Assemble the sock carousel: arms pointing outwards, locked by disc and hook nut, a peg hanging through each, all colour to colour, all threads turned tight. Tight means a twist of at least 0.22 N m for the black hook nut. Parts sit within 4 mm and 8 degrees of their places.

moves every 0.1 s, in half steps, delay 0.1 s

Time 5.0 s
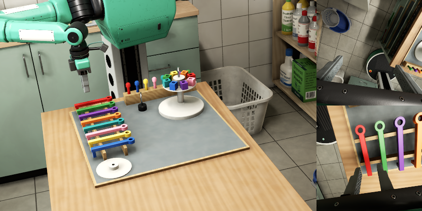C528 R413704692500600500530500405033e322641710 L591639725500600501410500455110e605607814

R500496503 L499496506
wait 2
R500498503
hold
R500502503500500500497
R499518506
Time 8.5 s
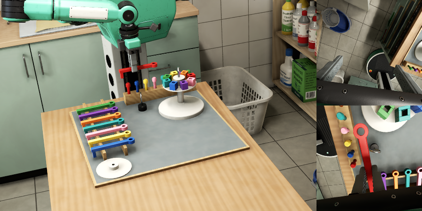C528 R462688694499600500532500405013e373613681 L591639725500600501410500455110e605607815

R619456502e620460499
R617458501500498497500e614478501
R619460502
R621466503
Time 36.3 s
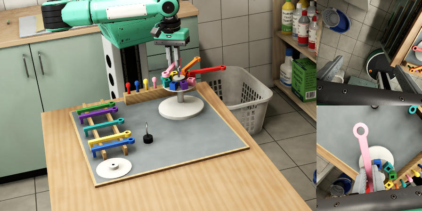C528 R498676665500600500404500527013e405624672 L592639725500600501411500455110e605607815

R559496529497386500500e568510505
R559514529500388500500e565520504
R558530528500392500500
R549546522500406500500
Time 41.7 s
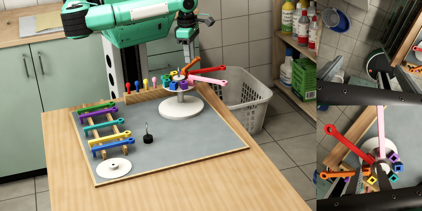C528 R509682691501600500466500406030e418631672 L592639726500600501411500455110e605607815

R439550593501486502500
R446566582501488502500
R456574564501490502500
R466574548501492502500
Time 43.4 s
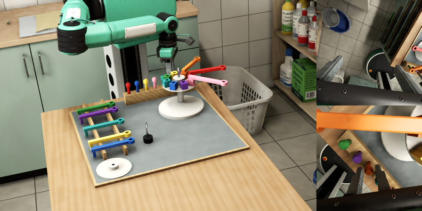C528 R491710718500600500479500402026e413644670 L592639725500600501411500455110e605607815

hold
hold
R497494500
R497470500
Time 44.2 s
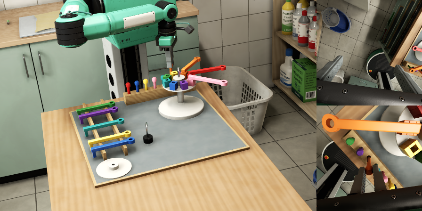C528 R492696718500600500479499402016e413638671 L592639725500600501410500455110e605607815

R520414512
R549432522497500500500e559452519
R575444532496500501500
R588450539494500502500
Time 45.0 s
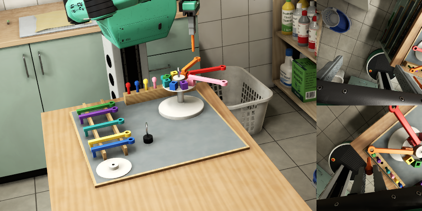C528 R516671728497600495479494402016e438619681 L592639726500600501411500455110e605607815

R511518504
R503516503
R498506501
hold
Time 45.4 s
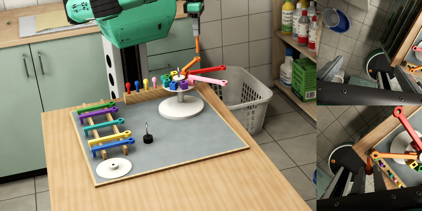C528 R519674729497600494479493402016e443620682 L592639725500600501410500455110e605607814

hold
hold
R496498495
R495500491
R494502489
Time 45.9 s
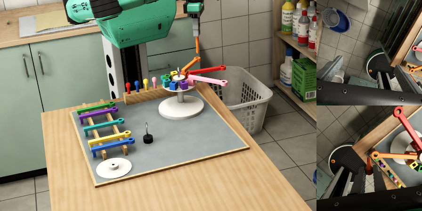C528 R519674729497600494479493402016e443620682 L592639726500600501411500455110e605607815

R495502491499500498500
R495502491
R495502491
R494502489
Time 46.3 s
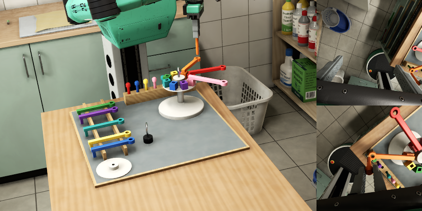C528 R519674726498600493479493402016e441621681 L592639725500600501411500455110e605607815

R496500488
R496500488
R495504494
R496506498e500500500
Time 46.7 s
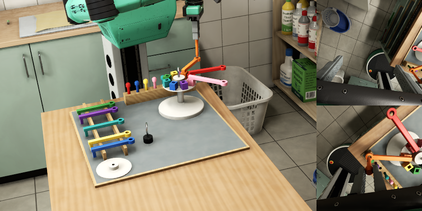C528 R518675724498600493479493402016e440622681 L592639725500600501410500455110e605607815

R497508503
R497508503499500498500
R496508501
R497508500
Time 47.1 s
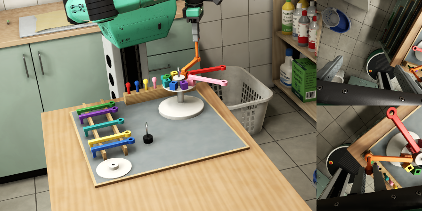C528 R518677724498600493479493402016e440622680 L592639726500600501411500455110e605607815

R497508500
R497512500
R497516500
R497518497
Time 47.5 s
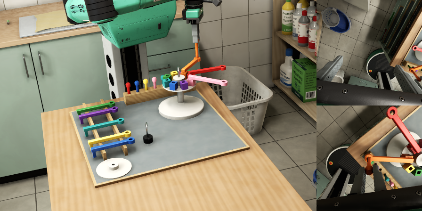C528 R518678724498600493479493402016e440623680 L592639726500600501411500455110e605607815

R497520497
R496518498
hold
R497508500
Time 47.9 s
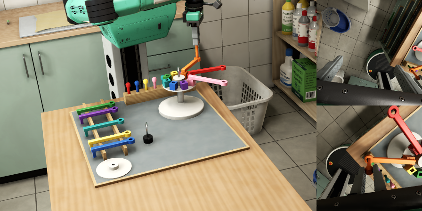C528 R518681724498600493479493402016e440624680 L592639726500600501411500455110e605607815

hold
hold
R496522498
R496536498
R496546495
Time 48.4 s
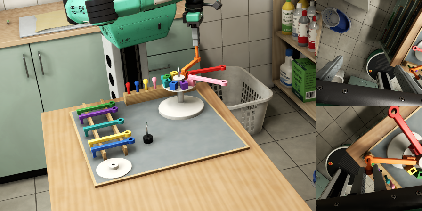C528 R518682724498600493479493402016e440625680 L592639726500600501410500455110e605607815

R496548495
R496548495
R496544495
R495538497
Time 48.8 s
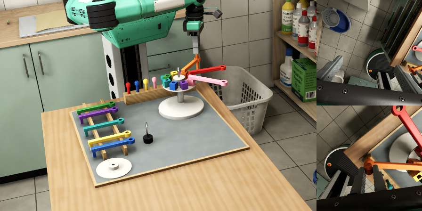C528 R518690723498600493479493402016e440629679 L592639726500600501411500455110e605607815

R496528498
R496518498
hold
hold
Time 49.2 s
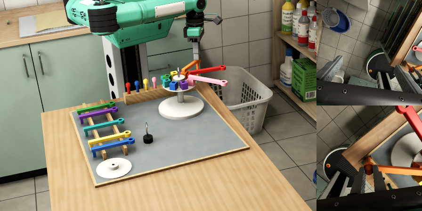C528 R518695723498600493479493402016e440632678 L592639726500600501411500455110e605607815

hold
R495506497
R495510497
R495512497
R496512495
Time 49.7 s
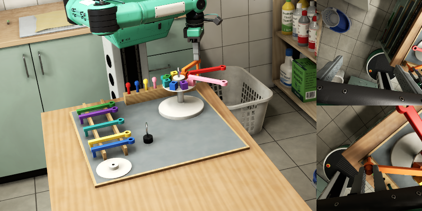C528 R518696723498600493479493402016e440632678 L592639726500600501411500455110e605607815

R496514495
R495516497
R497498500
R496500498
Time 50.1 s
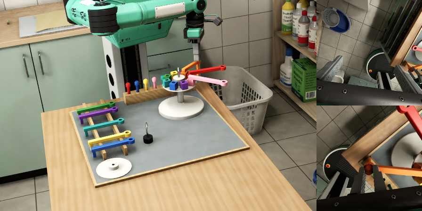C528 R518696723498600493479493402016e440633678 L592639726500600501411500455110e605607814

hold
hold
hold
R496504498
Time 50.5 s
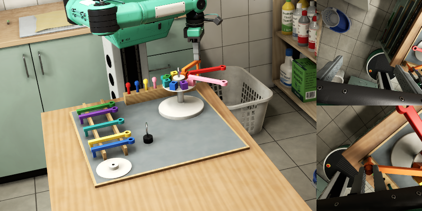C528 R518695723498600493479493402016e440633678 L592639726500600501410500455110e605607814

R495502497
R493498495498500501500
R493496495498500504514
R493496495
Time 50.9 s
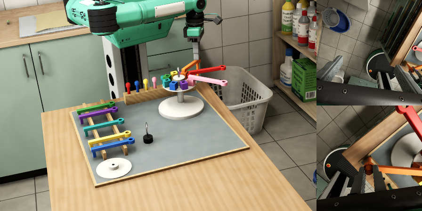C528 R518695723498600493479493402016e440632678 L592639726500600501411500455110e605607815

R495498494498500501500
hold
R497494500
R496470501500502500500
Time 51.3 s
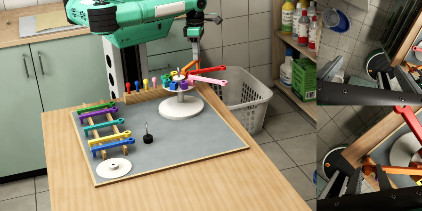C528 R517694722497600493479493402030e440632678 L592639725500600501410500455110e605607814

R493448501500508500500
R482444494499524498500
R469458487500546500500
R453476476502574499500
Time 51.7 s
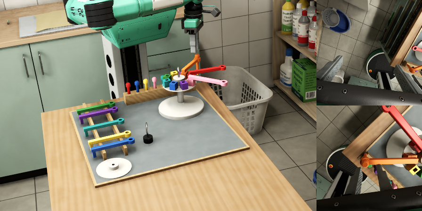C528 R515685721497600493467492406030e438627678 L592639726500600501410500455110e605607815

R441492471502594499500e442484485
R434502469502604499500e431484484
R434506469500608497500
R432512467500610497500
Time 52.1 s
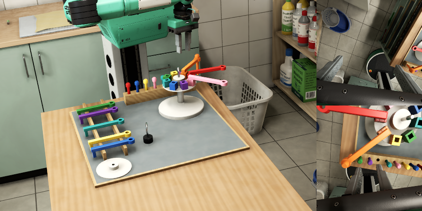C528 R503684715494600497415493448030e426623676 L592639725500600501410500455110e605607815

R432514467502610499500
R432516467502610499500e420494493
R434516469499610498500
R435516467499610498500
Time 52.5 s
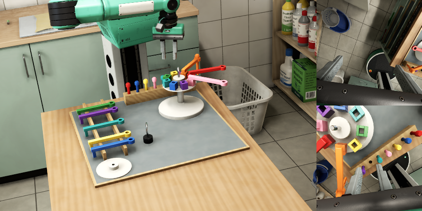C528 R490687708495600502403494525030e409623673 L592639725500600501411500455110e605607815

R435516467499608498500
R434516466499608498500e418500507
R434518466499608498500e422496511
R434518466499610498500
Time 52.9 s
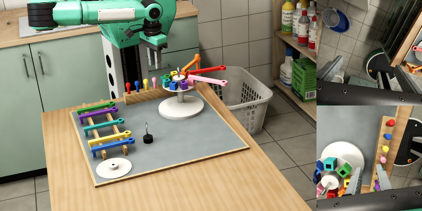C528 R476691701498600504450496586030e392622673 L592639725500600501411500455110e605607815

R434518466497610500500
R434520466498610501500
R436520465500610500500e428510519
R433520464497610500500e429508524
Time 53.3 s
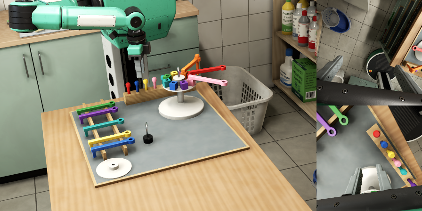C528 R463695694501600503527497596030e375624677 L591639725500600501410500455110e605607815

R434518466497610500500e430510525
R434518466498608501500e435518524
R434520466500608500500e442518526
R434520466498608501500e444518527
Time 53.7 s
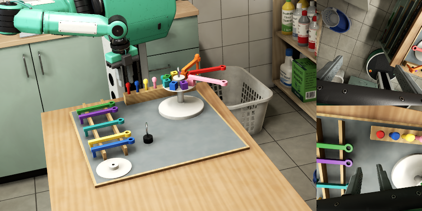C528 R449700686502600501588498547030e359626682 L591639725500600501411500455110e605607815

R434520466498610501500e446518528
R434520466500610500500e445518531
R434520466500610500500
R432518467501610502500
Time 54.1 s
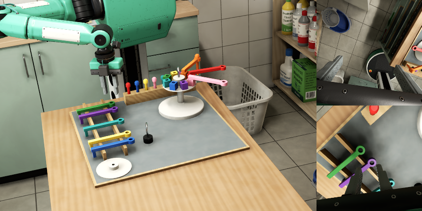C528 R436704679501600499595499470030e346630689 L591639725500600501411500455110e605607815

R437518469501606502500
R443516471500592500500
R453514476500578500500e472512523
R467508485500556500500
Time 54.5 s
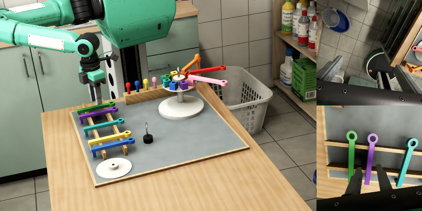C528 R423708672500600500551500414030e336636696 L591639725500600501411500455110e605607815

R480504491498534501500
R490502498498516501500
hold
hold
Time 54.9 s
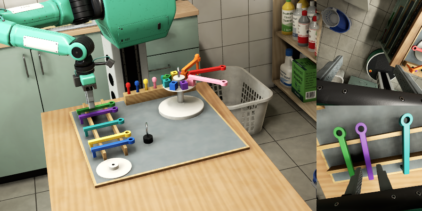C528 R419710670500600499530499405030e333637698 L591639725500600501411500455110e605607815

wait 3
R501498504
hold
R503498503
hold
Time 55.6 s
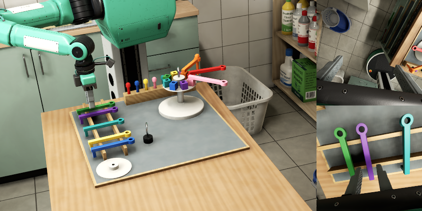C528 R420710670500600499531499405030e333637698 L591639725500600501410500455110e605607815

hold
R500518503500498500500
R501538504502498499497
R503546503
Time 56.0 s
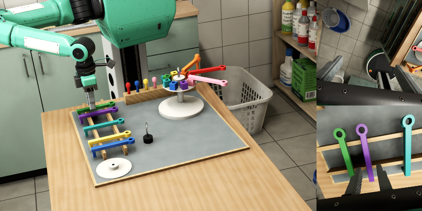C528 R420712670500600500531500405030e333637698 L591639725500600501411500455110e605607815

R501540502
R500528503
R500518503500500500497
R500508503
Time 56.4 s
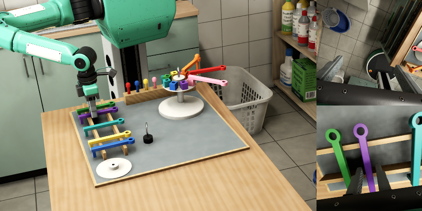C528 R420720671500600500532500405024e335639696 L591639725500600501410500455110e605607815

R498502501500500500476
hold
hold
hold
R501492502
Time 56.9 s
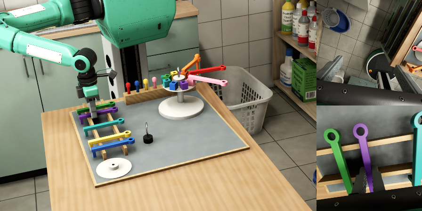C528 R420721671500600500532500405013e335640696 L591639725500600501411500455110e605607815

R501468502500496500500e504486499
R507442502500490500500
R521432501498468501500
R538438500498440501500
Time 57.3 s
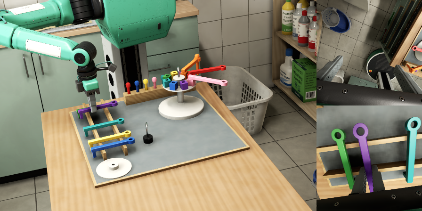C528 R421713670500600500537500407013e335638697 L591639725500600501410500455110e605607815

R557450498501412502500e548468464
R567460495501396502500e563468457
R575464494500388500500e566470457
R573466495500386500500e564474461
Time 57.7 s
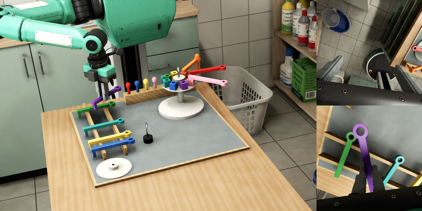C528 R434703669499600500586501449013e343632690 L591639725500600501411500455110e605607815

R572466496500386500500e566476465
R572464496500386500500e566480467
R572464496500386500500e566482470
R572464496500384500500e567484472
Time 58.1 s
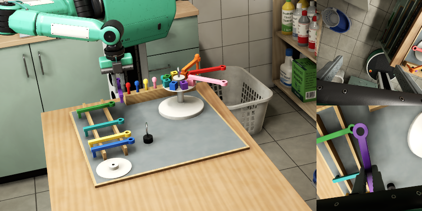C528 R449696668499600500596501529013e357626683 L591639725500600501411500455110e605607815

R572464496500384500500e567488475
R572466496500386500500e571490476
R570470495500388500500e568494479
R570472495500386500500e569498480
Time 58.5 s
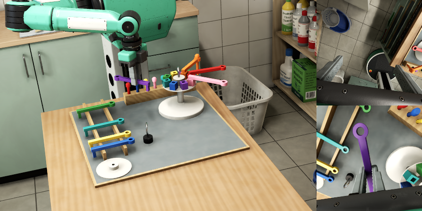C528 R464689666499600500542500591013e371623678 L592639725500600501411500455110e605607815

R570476495500386500500e570502482
R570482495500384500500e571506484
R570488495500386500500e573512485
R570494495499386498500e572512488
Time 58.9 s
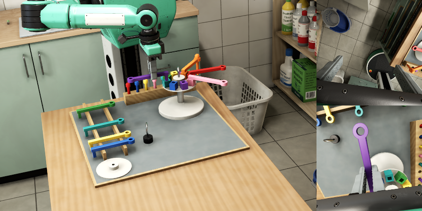C528 R480685665499600500461499592013e386623674 L592639725500600501411500455110e605607815

R570498495500386500500e572514491
R570498495500384500500e573516492
R569498496500386500500e573518495
R566498496499392498500e568516499
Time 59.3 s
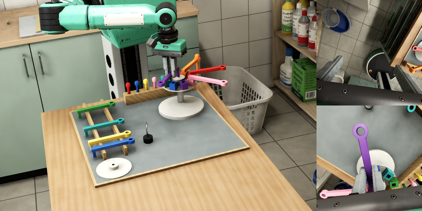C528 R495685663499600500406499533013e401626672 L592639725500600501410500455110e605607815

R556502496500406500500e562516501
R542506497500426500500
R524516498499454498500
R510524500499478498500
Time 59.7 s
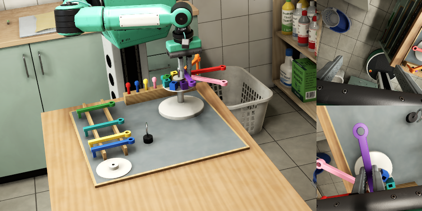C528 R506686662499600501404499472013e413628672 L592639725500600501410500455110e605607815

R500516500
R498506501500498500500
hold
hold
